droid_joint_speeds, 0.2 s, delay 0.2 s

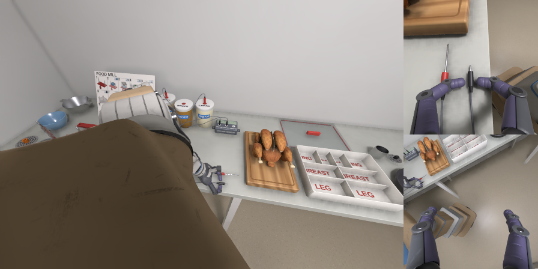R joints 18 116 19 141 -53 35 -129, 285 -293 412, 36 38 -85, 48 -86 -18, 126, tips 0 -74 146, 0 74 147. L joints 2 75 -79 117 25 -22 135, 254 338 5, 59 -26 -76, -48 -88 -7, 19, tips 0 18 130, 0 -17 131. Torso joints 653. Base. Head 67 45. Camera 44 75 645, 28 66 -70, 92 -39 0

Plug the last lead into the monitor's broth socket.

[0.00, 0.00, 0.00, 0.00, 0.00, 0.00, 0.00, 0.00, 0.000, 0.000, 0.000, 0.000, 0.000, 0.000, 0.00, 0.00, 0.00, 0.00, 0.00, 0.00, 0.00, 0.93, 0.000, -0.025, 0.000, 0.000, 0.025, 0.000, 0.000, 0.000, 0.000, 0.00, 0.00, 0.00]
